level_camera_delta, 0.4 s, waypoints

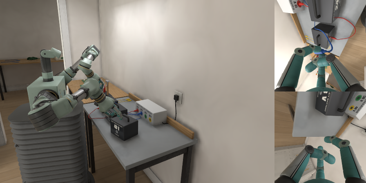R -107 471 950, 53 82 22, 76 -57 31, 31, tips 0 29 102, 18 11 147, -18 11 147. L -288 421 1366, 29 80 53, -38 60 -70, 18, tips 0 -28 102, 11 0 142, -11 0 142. Base. Camera 685, 0 31 95, 100 -1 0

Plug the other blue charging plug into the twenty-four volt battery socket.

R502520647514490525501t500500499i500500500m500500500 L476620490488506507505t500500500i474502483m525503483 B500500500
